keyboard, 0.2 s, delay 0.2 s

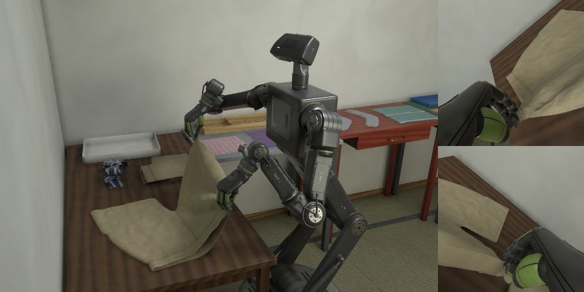R -109 614 1662, 3 100 0, -94 3 -33, 0, tips 17 46 122, 24 56 126, 4 54 124, -12 50 122, -28 51 109. L 23 726 1261, 0 100 0, 94 0 34, 0, tips 18 -45 121, 23 -58 126, 4 -55 124, -12 -52 122, -28 -54 109. Base. Camera 899, 0 37 93, 100 1 0

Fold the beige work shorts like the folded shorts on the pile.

-
